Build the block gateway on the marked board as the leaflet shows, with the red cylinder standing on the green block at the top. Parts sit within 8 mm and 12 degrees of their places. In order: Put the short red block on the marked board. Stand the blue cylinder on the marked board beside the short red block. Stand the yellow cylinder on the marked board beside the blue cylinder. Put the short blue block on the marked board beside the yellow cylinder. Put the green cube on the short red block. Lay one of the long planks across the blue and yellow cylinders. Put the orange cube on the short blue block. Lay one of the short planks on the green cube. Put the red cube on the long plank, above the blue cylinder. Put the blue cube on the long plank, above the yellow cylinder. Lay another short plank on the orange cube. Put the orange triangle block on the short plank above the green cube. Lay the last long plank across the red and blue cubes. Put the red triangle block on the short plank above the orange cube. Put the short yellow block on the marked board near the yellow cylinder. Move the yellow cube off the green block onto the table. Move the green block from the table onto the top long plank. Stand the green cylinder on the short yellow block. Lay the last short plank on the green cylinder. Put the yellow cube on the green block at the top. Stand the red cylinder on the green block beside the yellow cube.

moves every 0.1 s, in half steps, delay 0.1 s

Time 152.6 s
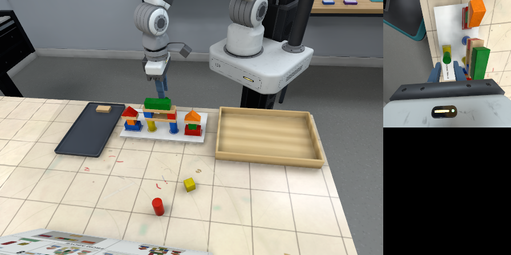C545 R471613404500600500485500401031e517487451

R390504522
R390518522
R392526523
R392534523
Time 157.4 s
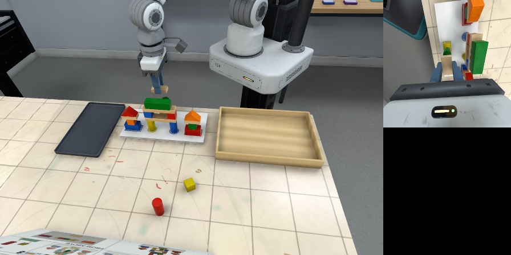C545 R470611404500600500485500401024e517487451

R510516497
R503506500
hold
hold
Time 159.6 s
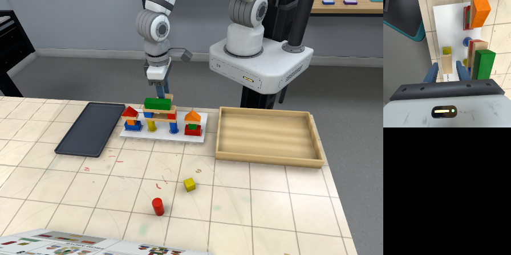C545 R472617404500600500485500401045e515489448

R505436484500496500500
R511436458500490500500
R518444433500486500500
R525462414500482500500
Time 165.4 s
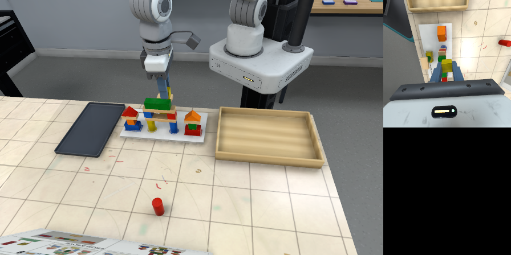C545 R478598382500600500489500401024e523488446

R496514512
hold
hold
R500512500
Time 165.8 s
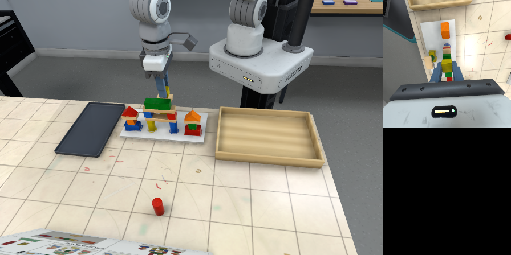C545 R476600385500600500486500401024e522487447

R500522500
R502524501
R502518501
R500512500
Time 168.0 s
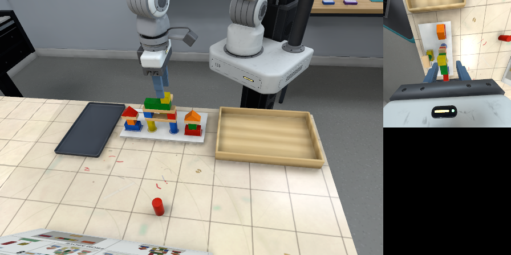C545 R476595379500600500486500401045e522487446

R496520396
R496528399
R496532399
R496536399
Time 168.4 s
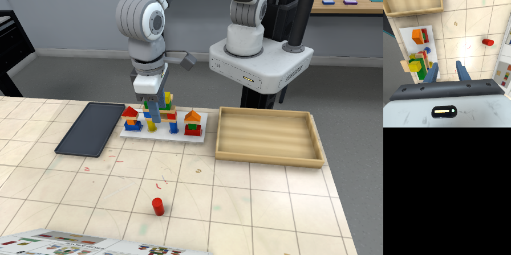C545 R476599358500600500486500401045e518496432

R495540401
R497544405
R497546405
R496548409
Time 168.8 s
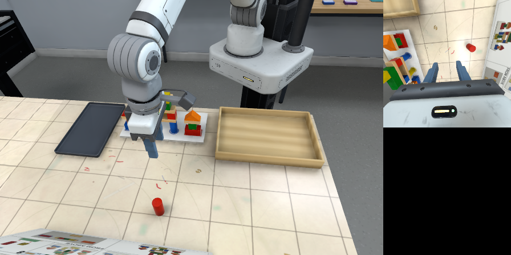C545 R475608338501600501486501401045e514511416

R497550418
R498548430
R497544445499500502500
R496540462
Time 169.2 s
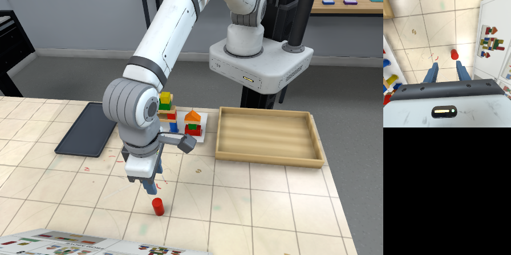C545 R475618321501600500486501401045e512528403

R498536476
R500524487
R501512496
hold
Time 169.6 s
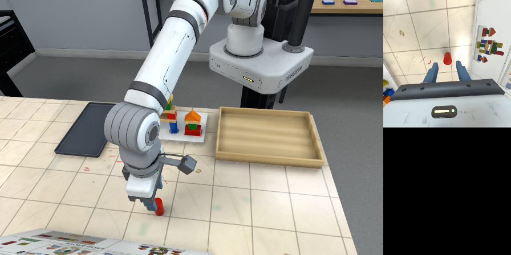C545 R474624317500600500486500401045e511538398

hold
hold
R500518500
R500536500
R500544500
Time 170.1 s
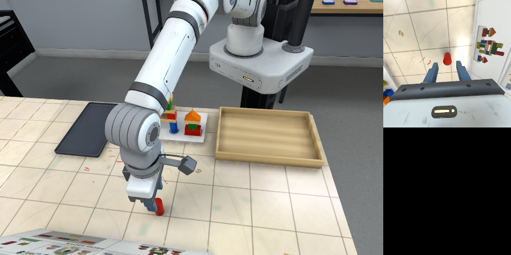C545 R475625317500600500486500401045e511539398

R500536500
R500526500
R500520500
R500510500
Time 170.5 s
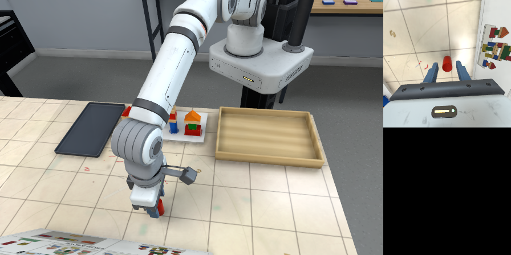C545 R475633317500600500486500401045e510543397

hold
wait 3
R500498500500500500460
R500498500500500500460
R500500500500500500460
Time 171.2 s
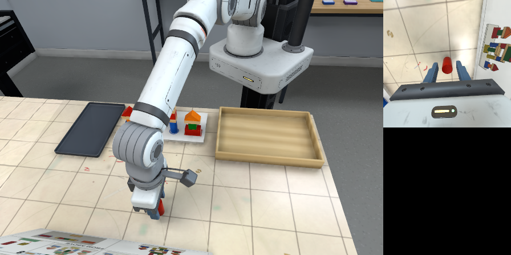C545 R474635317500600500486500401045e510543396

R500500500500500500460
R500500500500500500467
hold
hold
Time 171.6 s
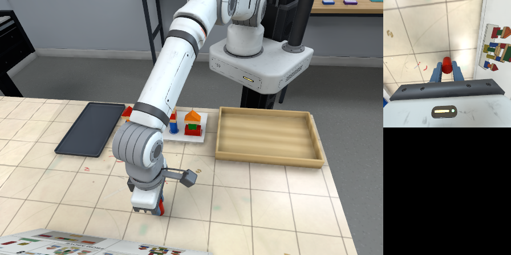C545 R474635317500600500486500401024e510543396

hold
R502490501
R500472500
R500452507
R498440519
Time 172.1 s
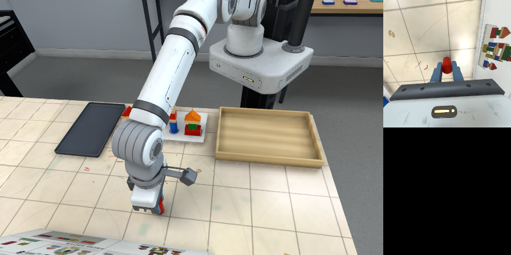C545 R475633316500600500486500401023e510542397

R497432538
R491430561
R488432579
R487438590
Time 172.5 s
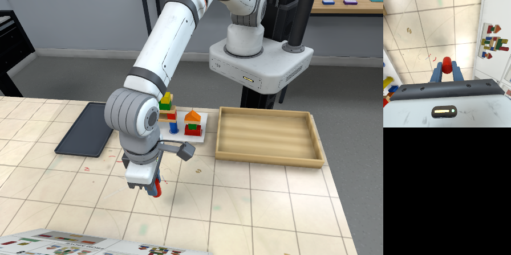C545 R474620324500600500486500401023e511528403

R489442594
R487446596
R486448598
R486452598
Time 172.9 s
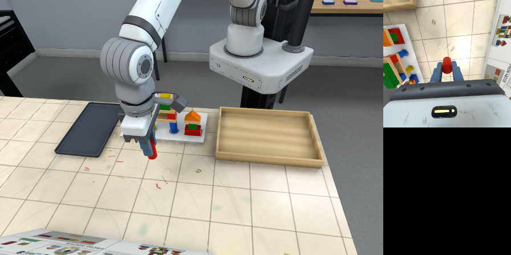C545 R471607343500600499486499401023e512510418

R487456600
R488458602
R487464600
R486470595
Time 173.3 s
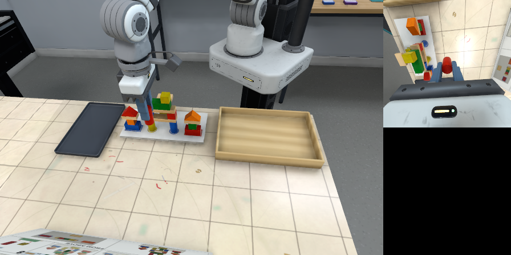C545 R468598364500600499486499401023e515497433

R489480584
R490488573
R492500557
R494514538
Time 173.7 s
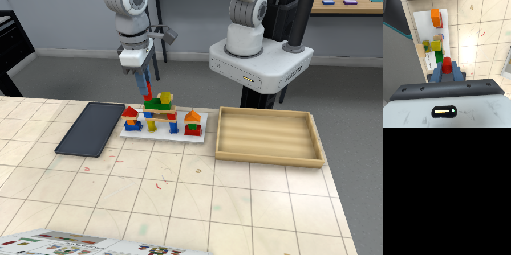C545 R465593382500600500486500401023e517490445

R497516520
R498510509
hold
hold
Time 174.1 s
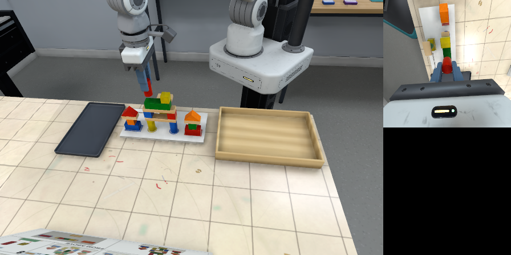C545 R464596387500600500486500401023e517489447

hold
R501510498
R501520498
R501524498
R500518500
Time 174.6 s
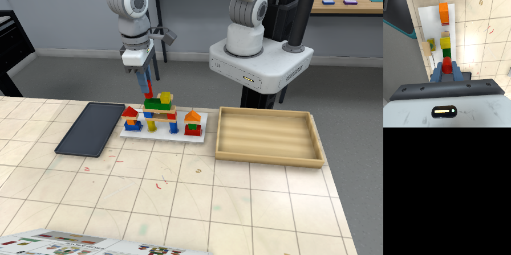C545 R464598387500600500486500401023e517489446

R500512500
R500506500
R500502500
R500500500
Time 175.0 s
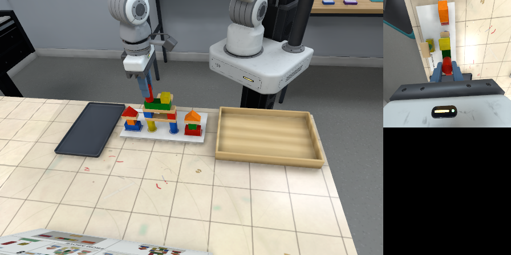C545 R464601387500600500486500401023e516490445

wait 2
R500500500500500500540
R500500500500500500540
R500500500500500500540
R500500500500500500540
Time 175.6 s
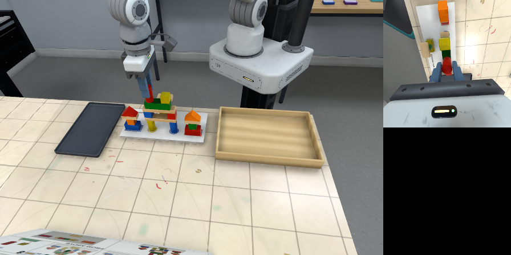C545 R464601387500600500486500401030e516490445

hold
hold
hold
hold
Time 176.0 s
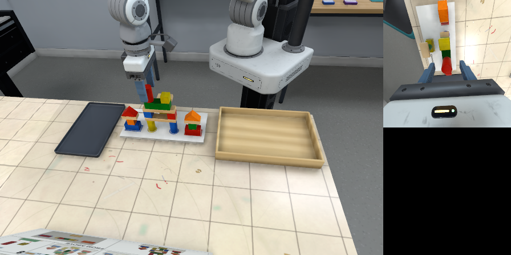C545 R464601387500600500486500401066e516490445

R502490501
R502472501
R500450497
R499432494
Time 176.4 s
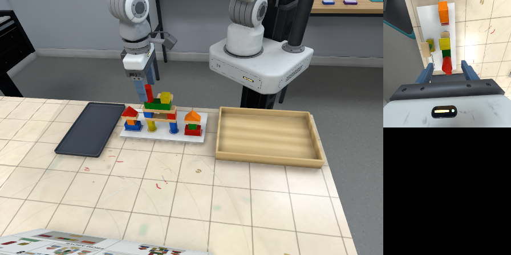C545 R464600387500600500486500401070e516489446

R496424479
R493426460
R491438443
R490454440
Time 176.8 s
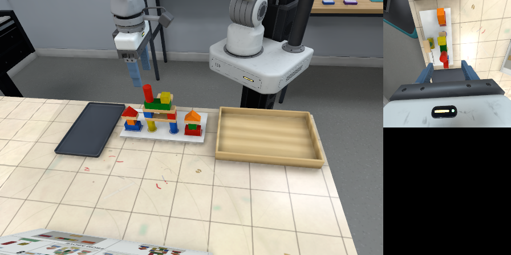C545 R463584382500600500486500401070e519488448

R493470447
R493482457
R496490469
hold
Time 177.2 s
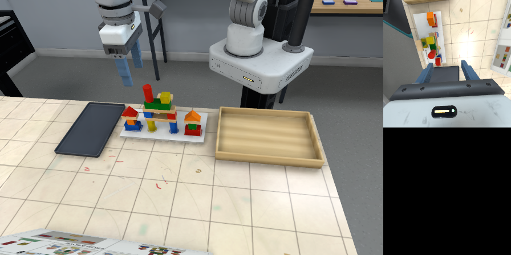C545 R462576371500600500486500401070e517491442

hold
hold
hold
hold
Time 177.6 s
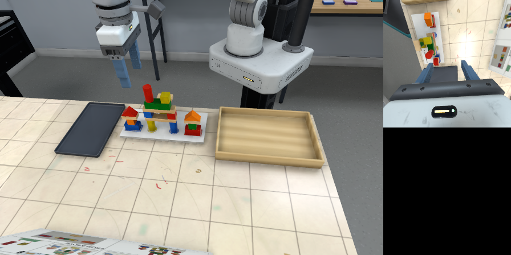C545 R462576369500600500486500401070e517492441

R500500500
hold
hold
hold
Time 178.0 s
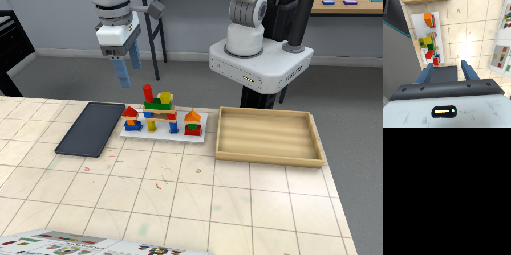C545 R462576369500600500486500401070e517492441

hold
hold
hold
hold
